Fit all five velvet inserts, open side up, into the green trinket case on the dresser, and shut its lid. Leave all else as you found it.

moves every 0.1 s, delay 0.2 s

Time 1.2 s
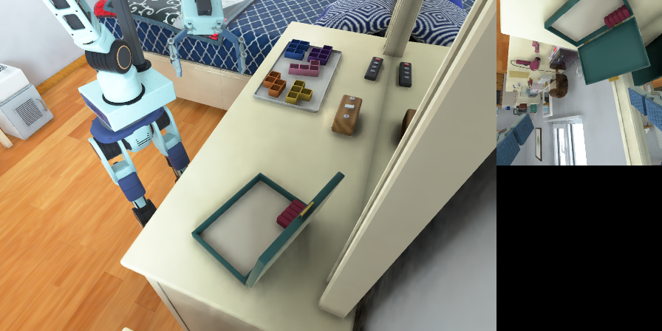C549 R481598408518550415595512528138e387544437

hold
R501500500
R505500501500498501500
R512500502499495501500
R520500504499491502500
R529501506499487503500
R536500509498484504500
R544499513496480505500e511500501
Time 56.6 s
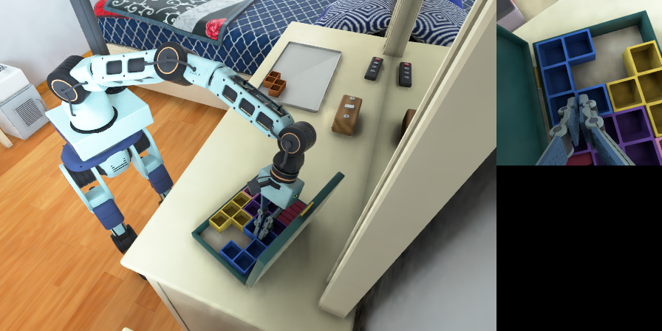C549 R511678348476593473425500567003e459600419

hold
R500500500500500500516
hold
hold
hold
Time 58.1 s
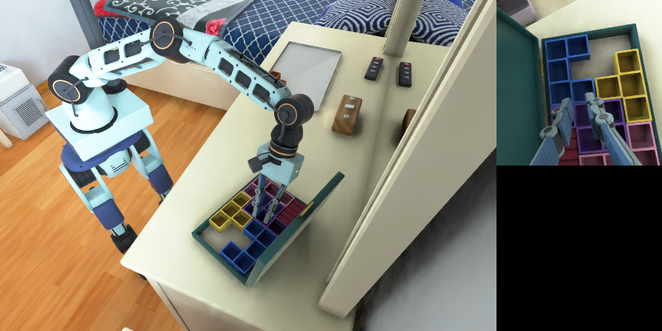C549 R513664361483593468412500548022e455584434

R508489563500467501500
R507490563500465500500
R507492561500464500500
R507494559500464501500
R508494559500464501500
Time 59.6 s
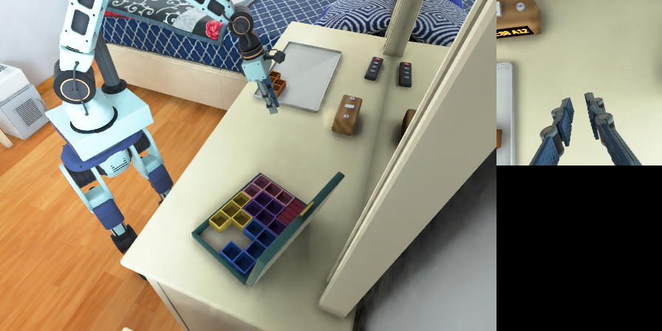C549 R522655457536593497492500400022e419548455

R507504561501463500500e515509497
R507505562501464500500
R506507565501464500500
R507507564500466500500
R507509562500469500500
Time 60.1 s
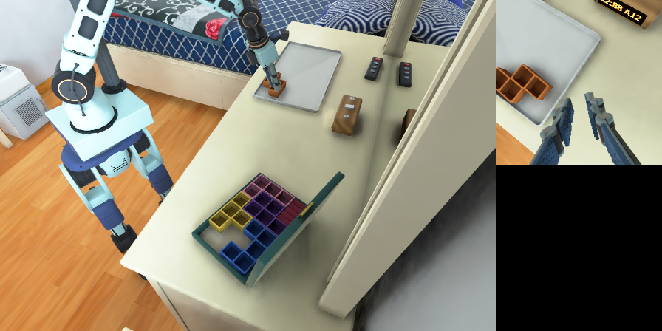C549 R525657490530593521556500417022e428553453

R506511561501472500500
R505514550501478500500
R503516538501483500500
R502517523501490500500
R501516510501496500500
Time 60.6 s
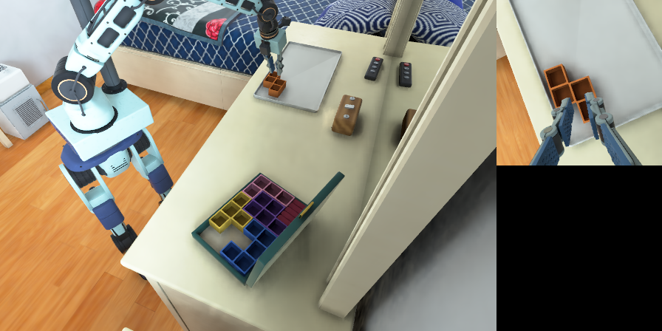C549 R527663519517593532588500452022e442568459

R500513502
R500509500
R500505500
hold
hold
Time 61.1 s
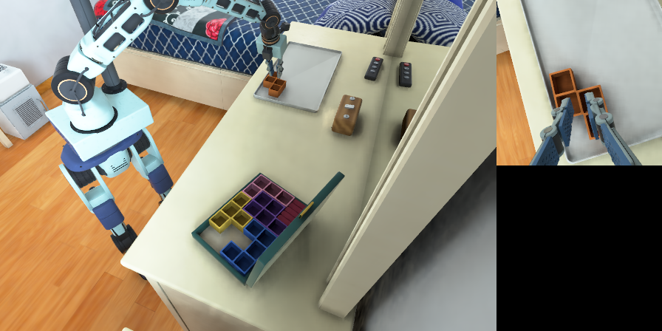C549 R528669522516593533589501455022e444571460

R500506501
R500513503
R500517503
R500517501
R499515500
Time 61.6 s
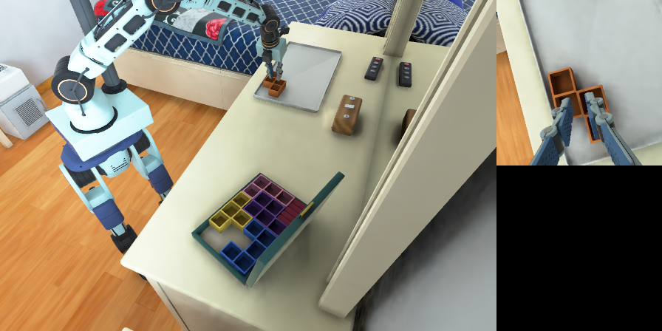C549 R528674523516593533589501455022e446573461

R500511500
R500507500
R500505500500499500478
hold
hold
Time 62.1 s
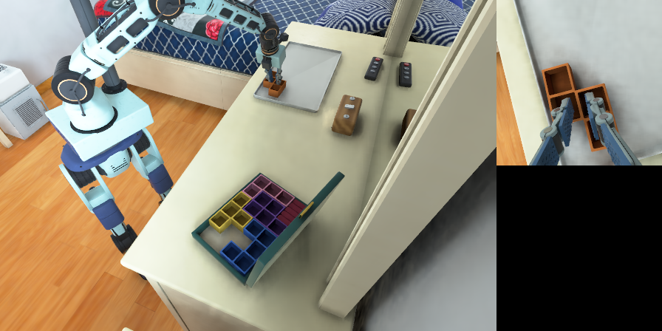C549 R527679523516593533590501456022e447576461

hold
hold
hold
R500499500
R500494500
R500488500
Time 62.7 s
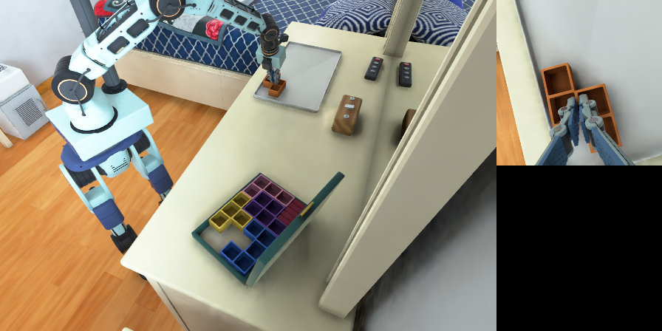C549 R527679523516593533590501456003e447576461

R500480500
R499474498500501500500
R497466487500504500500
R493462473500508500500
R490467457500511500500
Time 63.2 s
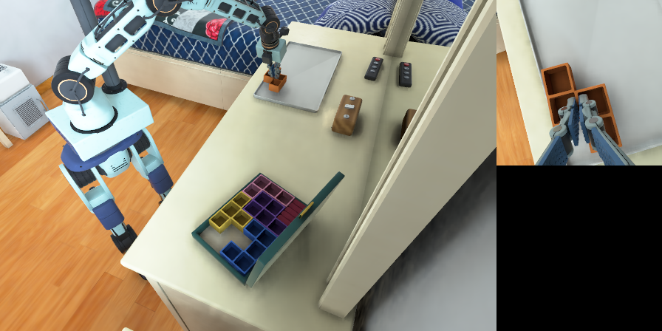C549 R527670522516593533589501455003e443569459

R486476445500514501500
R485484438500516501500e470470480
R484488436500517501500
R484491437500518501500
R484492436499519501500
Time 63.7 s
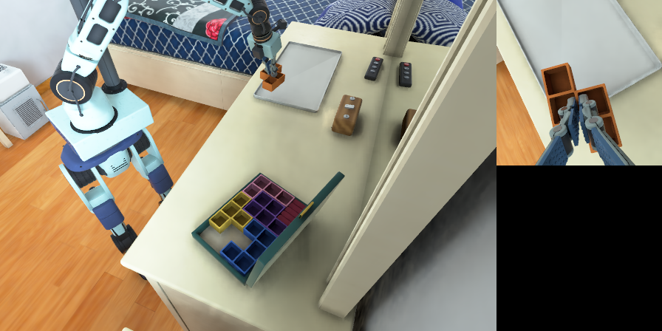C549 R521656495524593529576501435003e427552448

R484493436499519501500
R484494437500520501500
R484495436500522501500
R484495436499522501500
R484497437499522501500
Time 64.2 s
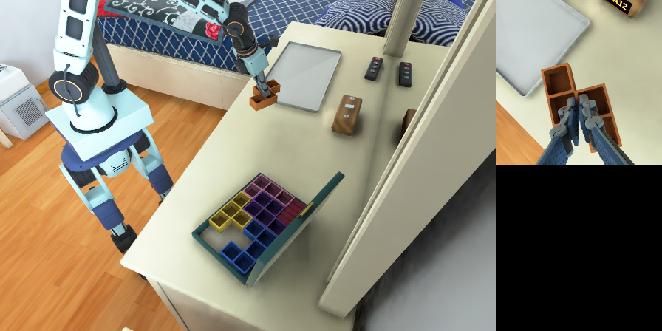C549 R513652461532593519547502412003e413544440

R484498437500522500500
R484499437500522500500
R483500436499522501500
R484501437499521501500
R485502436499522500500
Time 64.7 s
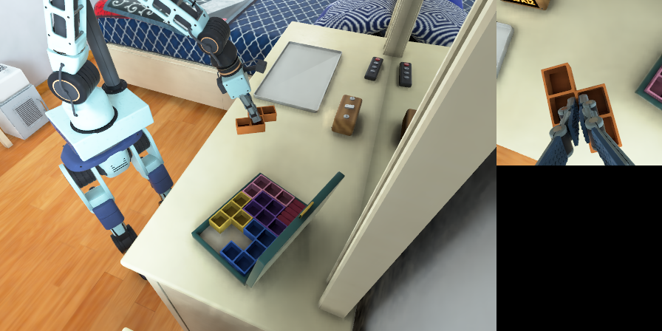C549 R505651426537593505508502400003e405540436

R484503435500522500500
R483504436500521500500
R484505436499520500500e509504493
R484506437499519501500
R484507438499518501500
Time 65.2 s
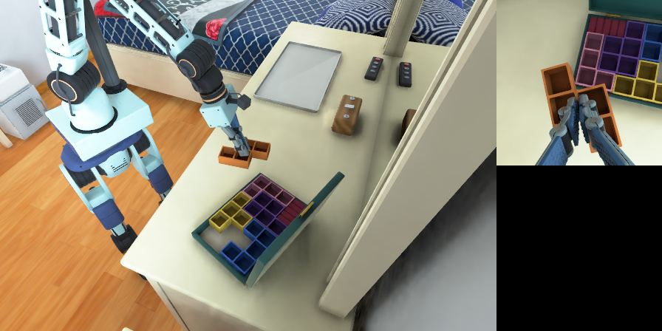C549 R497652391535593490468502405003e406541431

R483508437499517500500
R484511439499515499500
R486514445500513500500
R489519457499511500500
R492522470499508500500
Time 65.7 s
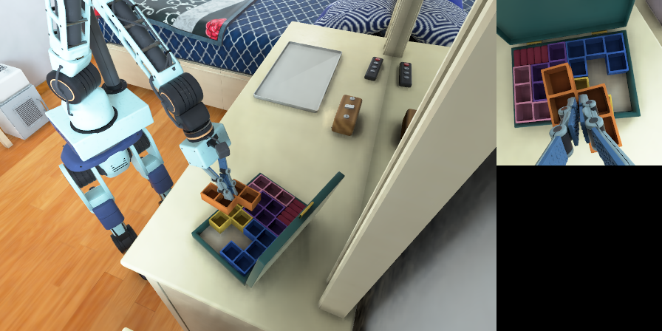C549 R489657358530593480441502419003e415547421

R496520485
R499516495
R500513500
R500508501
R500504501
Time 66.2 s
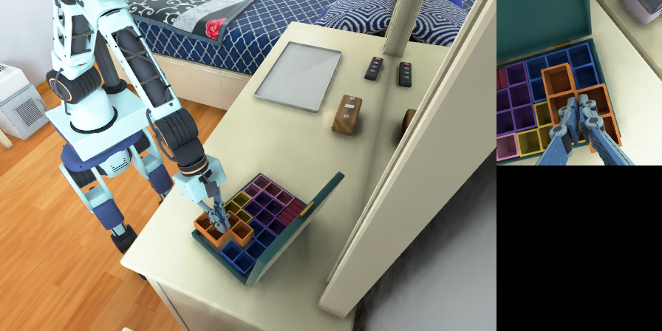C549 R486668346528593477433501426003e420551416

hold
hold
R500500500
R500502500
R500504500
R501506501
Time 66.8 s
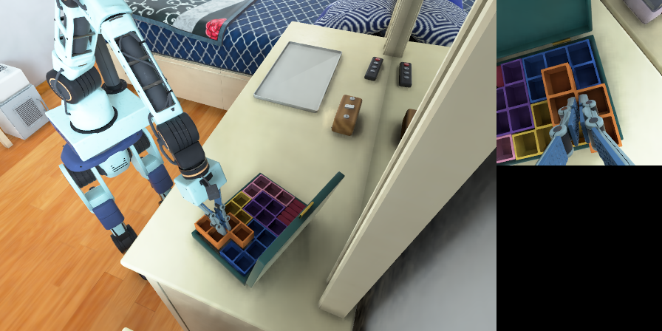C549 R486669347528593477433501425003e420552415

R501506501
R500505500
R500504500
R501504500
R501505500
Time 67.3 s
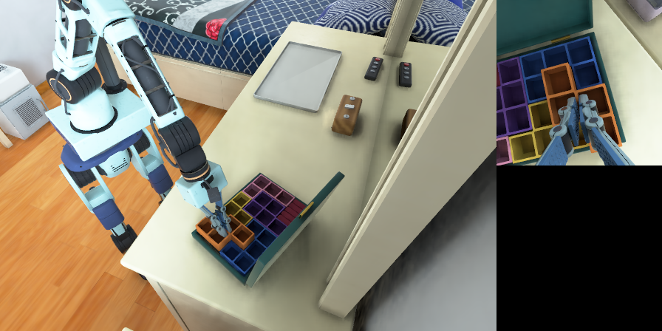C549 R487672347528593477433501425003e421553414

R500505500
R500505500
R500505500
R499506500
R499506500
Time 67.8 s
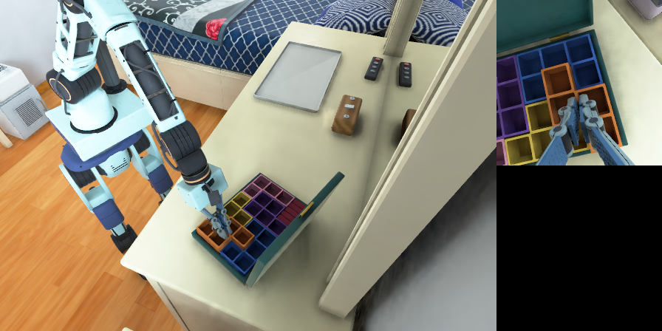C549 R487675347528593477433501425003e423554413

R499505500
R500505500
R500505501
R500504500
R500501500
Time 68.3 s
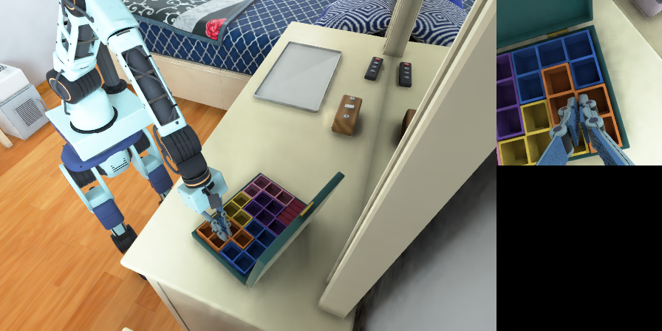C549 R487678347528593477433501425003e423555412

hold
hold
R500500500499500500516
hold
hold
R500500500
